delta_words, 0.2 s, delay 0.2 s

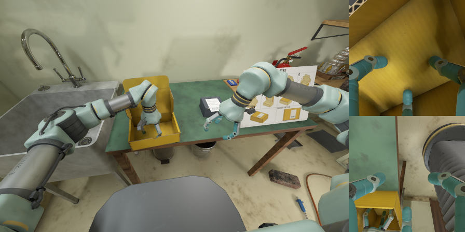R 180 399 340, -27 96 2, -32 -7 -94, 77, tips 0 -47 146, 40 24 147, -40 23 147. L -109 503 416, 0 100 0, -99 0 -16, 74, tips 0 49 147, 39 -20 145, -37 -20 146. Base. Head -9 43. Camera 520, 0 69 72, 100 0 0

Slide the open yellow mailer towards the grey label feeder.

R right 36 up 2 near 8 tipnear 1 cw 2 tipright 15 open 1t500500500i500499500m500500500 L right 62 down 7 away 27 tipaway 0 open 3t500498500i500497501m497497501 B500500500
